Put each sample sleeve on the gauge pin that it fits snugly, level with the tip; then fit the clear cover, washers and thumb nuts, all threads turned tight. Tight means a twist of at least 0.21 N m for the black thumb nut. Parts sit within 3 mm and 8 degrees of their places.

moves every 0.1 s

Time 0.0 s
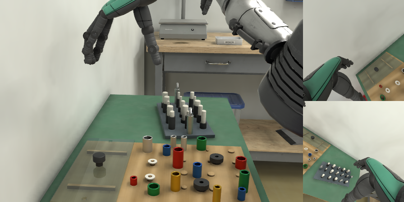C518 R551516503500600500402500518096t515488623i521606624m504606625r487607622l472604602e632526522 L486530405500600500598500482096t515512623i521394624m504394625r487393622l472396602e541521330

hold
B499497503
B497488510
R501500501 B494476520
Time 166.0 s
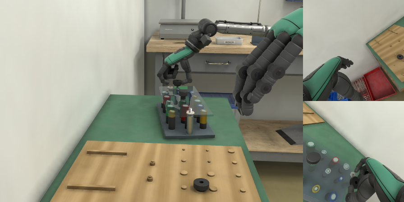C518 R517580538500600500400500498025t518518607i517573607m506543574r490540566l479540559e626538549 L541532347500600500600500499096t515512623i521394624m504394625r487393622l472396602e611533295

R511500489t503505498
R533500498t501504498
R526499506t499500500
R505499512t498499501
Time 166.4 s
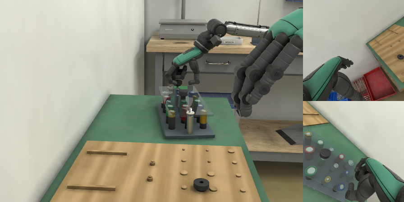C518 R525580537500600500400500497022t518522606i517575608m506543574r490540566l478539560e633543549 L541532347500600500600500499096t515512623i521394624m504394625r487393622l472396602e611533295

R495500517
R497500521
R506501520i499495499
R509500516
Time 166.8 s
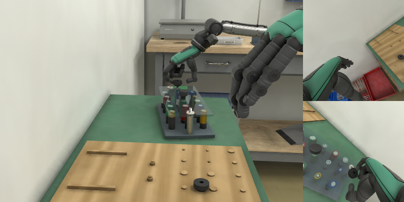C518 R524580544500600500400500498025t517521607i516579609m506543574r490540566l478539560e632542549 L540533347500600500600500499096t515512623i521394624m504394625r487393622l472396602e611533295

R489500510i501492498
R467501504i501491498
R475501495i500497499
R496500488i500501501
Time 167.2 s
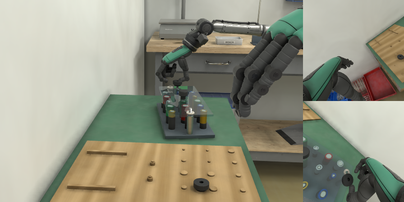C518 R517581545500600500400500498022t513519607i517570607m506543574r490540566l478539560e625538549 L540533347500600500600500499096t515512623i521394624m504394625r487393622l472396602e611533295

R506499483i499503501
R502500480
R493500480t506502499i500501500
R490500483
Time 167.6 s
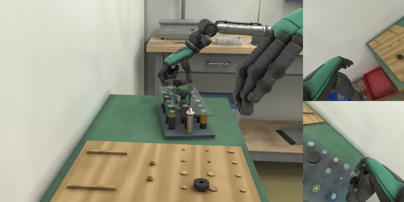C518 R517581538500600500400500498024t518519608i516573608m506543574r490540566l478539560e626538549 L541532347500600500600500499096t515512623i521394624m504394625r487393622l472396602e611533295

R510500490t502503498
R533500498t500503498e532519500
R526498506t499500500e524515499
R505499511t498499501e503504500
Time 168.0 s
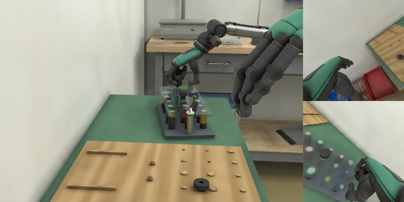C518 R525581537500600500400500497022t518522606i517574609m506543574r490540566l478539560e632543549 L541532347500600500600500499096t515512623i521394624m504394625r487393622l472396602e611533295

R495499517t498499501
R498501520
R506501519i499495498
R509500517i499494498
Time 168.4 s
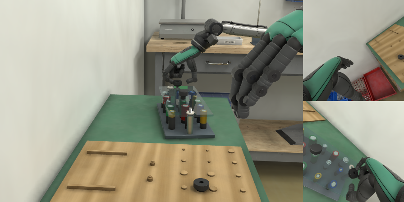C518 R524581544500600500400500498025t516521607i516579609m506543574r490540566l478539560e632543549 L540533347500600500600500499096t515512623i521394624m504394625r487393622l472396602e611533295

R489500511i500491498
R467500504i501491498
R475500495i500498500
R496501488i500502501
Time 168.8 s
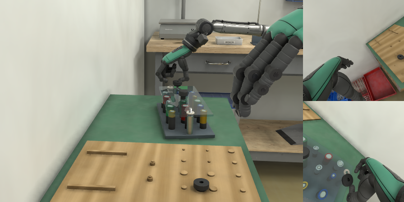C518 R517581545500600500400500498022t513520606i517570607m506543574r490540566l478539560e625538549 L540533347500600500600500499096t515512623i521394624m504394625r487393622l472396602e611533295

R506500483
R503500480t506501500
R493500480t507501499
R488499484t506502499
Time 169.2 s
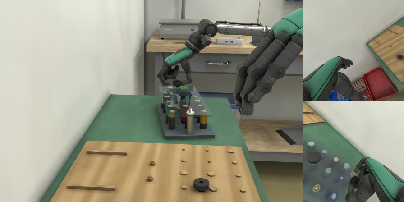C518 R517581538500600500400500498024t518519608i517572608m506543574r490540566l478539560e626539549 L541532347500600500600500499096t515512623i521394624m504394625r487393622l472396602e611533295

R499499491
R515500500
R516500511t498501500
R507499516t498500500
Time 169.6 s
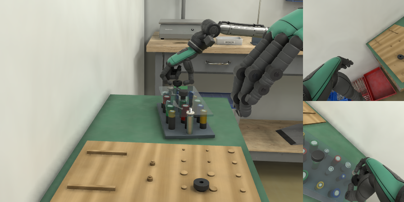C518 R521581539500600500400500498021t518522606i517573608m506543574r490540566l478539560e628540549 L541532347500600500600500499096t515512623i521394624m504394625r487393622l472396602e611533295

R501500512t498499500
hold
hold
Rt499500500
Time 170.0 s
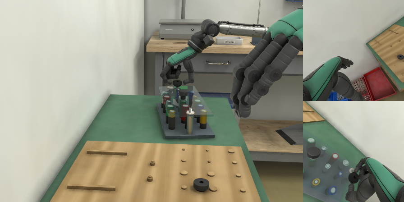C518 R520581542500600500400500498022t517521606i517573608m506543574r490540566l478539560e629540549 L540533347500600500600500499096t515512623i521394624m504394625r487393622l472396602e611533295

hold
hold
R500500491
R502500483
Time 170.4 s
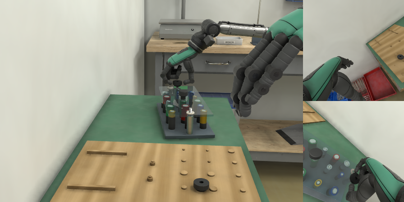C518 R521581539500600500400500498022t516521606i517573608m506543574r490540566l478539560e629540549 L540533347500600500600500499096t515512623i521394624m504394625r487393622l472396602e611533295

R512500486
R519500495
R510500504
R497500511500500499500
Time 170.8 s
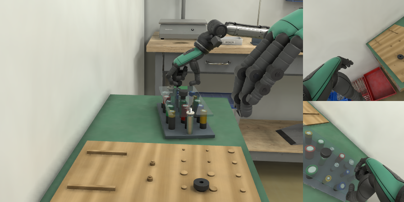C518 R525581537500600500400500497022t516521606i518573608m506543574r490540566l478539560e633543549 L541533347500600500600500499096t515512623i521394624m504394625r487393622l472396602e611533295

R494500518i499499499
R498500522
R506501521e505505499
R508501517i499494498e505506499
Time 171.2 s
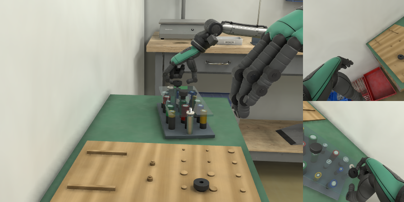C518 R524581543501600500400501498025t516521606i516579608m506543574r490540566l478539560e632542549 L540533347500600500600500499096t515512623i521394624m504394625r487393622l472396602e611533295

R488500510i500491498
R467500503i500492498
R475500495i500498500
R496501489i499501501
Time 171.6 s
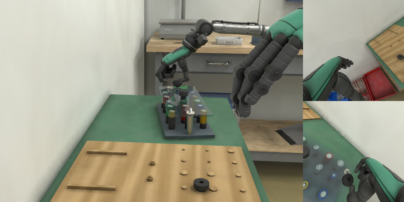C518 R517581545501600500400501498023t514519606i517571607m506543574r490540566l478539560e624538549 L540533347500600500600500499096t515512623i521394624m504394625r487393622l472396602e611533295

R506500484t503502500i500502501
R503500480
R493500480t507501500i500501500
R490499483
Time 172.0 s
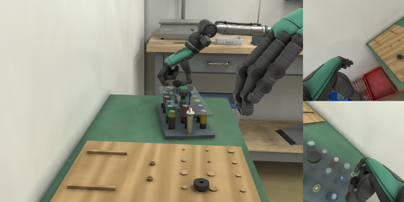C518 R517581538501600500400501498024t518519607i517573608m506543574r490540566l478539560e625539549 L541532347500600500600500499096t515512623i521394624m504394625r487393622l472396602e611533295

R510500490t503503499
R533500498t500502499
R526499507t498500500
R505498512
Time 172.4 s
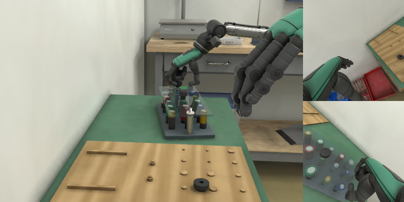C518 R525581537500600500400500497023t518521606i518575608m506543574r490540566l478539560e632543549 L541532347500600500600500499096t515512623i521394624m504394625r487393622l472396602e611533295

R495500517
R497501521
R506501520i499495499
R509500516i499494499
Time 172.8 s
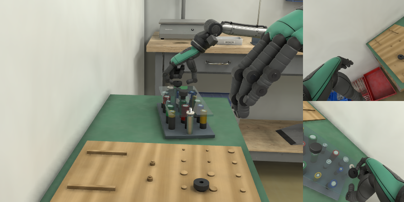C518 R524581544501600500400501498025t517521607i516579609m506543574r490540566l478539560e632542549 L540533347500600500600500499096t515512623i521394624m504394625r487393622l472396602e611533295

R492500508i500491498
R474500500i501491498
R477500492i500496499
R493501487i500501501
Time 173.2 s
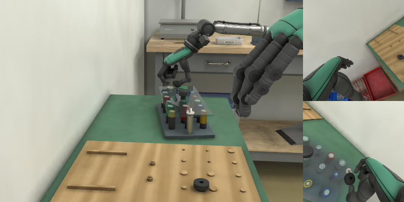C518 R518582544501600500400501498023t514519607i517570607m506543574r490540566l478539560e626539549 L540533347500600500600500499096t515512623i521394624m504394625r487393622l472396602e611533295

R500500484i499503501
R497499483t503502499
R491499484t503502499i500502500
R490499487t502503499
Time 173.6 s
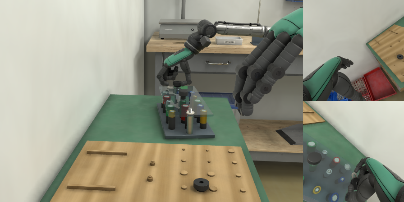C518 R517582537501600500400501498024t518519607i517573608m506543574r490540566l478539560e625538549 L541533347500600500600500499096t515512623i521394624m504394625r487393622l472396602e611533295

R508500494t500504498
R528500502
R524499509t499500500e522515500 Le500499500
R508499513e506506499
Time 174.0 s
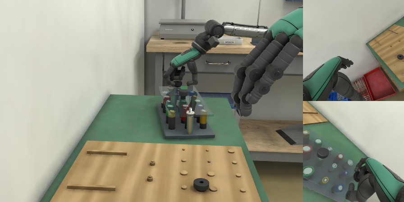C518 R524581538500600500400500498023t517522606i517576608m506543574r490540566l478539560e631542549 L541533347500600500600500499096t515512623i521394624m504394625r487393622l472396602e611533295

R500500516e500501499
R502500517i499495499e503501499
R508501516
R509501513i500493498
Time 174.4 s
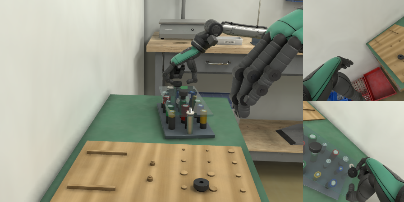C518 R524581545500600500400500498025t517521606i516579609m506543574r490540566l478539560e632543549 L540533347500600500600500499096t515512623i521394624m504394625r487393622l472396602e612532295

R491501506i501491498
R473500499i501491498
R477499492
R493500487i500501500
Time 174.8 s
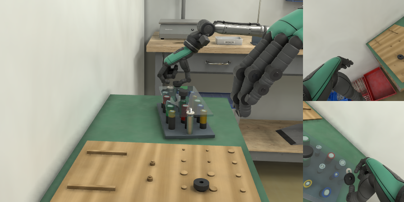C518 R518582544501600500400501498022t514519606i517569607m506543574r490540566l478539560e626539549 L540533347500600500600500499096t515512623i521394624m504394625r487393622l472396602e612532295

R500500484i500503501
R498500483
R491500484t504502499
R489500487t503503499i499501500
